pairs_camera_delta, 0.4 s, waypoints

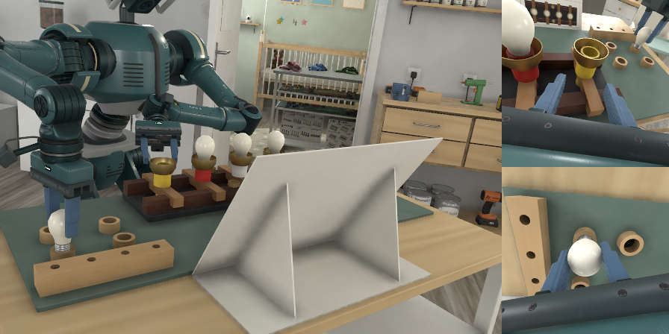R -321 98 820, -10 95 30, -79 -26 55, 43. L -214 -21 1138, 20 65 -73, -96 -1 -27, 56. Base. Camera 444, 10 -95 -30

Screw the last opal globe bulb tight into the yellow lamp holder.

R: position x=+25 y=-74 z=+18 rotation rx=+1.7 ry=-17.6 rz=-5.7 grip=-10 | L: position x=+6 y=+23 z=-26 rotation rx=+0.0 ry=+0.0 rz=+0.1 | base forward=+0 left=+0 turn_left=+0.0
